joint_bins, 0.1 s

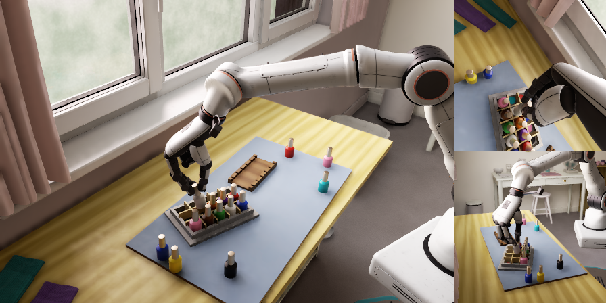R joints -45 30 75 -16 60 -17, 529 505 128, -17 -16 -97, 68 69 -23, 3, tips 21 52 176, 34 78 178, 8 76 177, -15 61 80, -31 60 72. Torso joints 345. Camera -210 923 782, 69 -48 -54, -55 -83 3

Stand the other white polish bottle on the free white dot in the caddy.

128 128 129 128 127 129 0 128 128 128 128 128 128 128 128 128 128 128 128 128 128 128 128
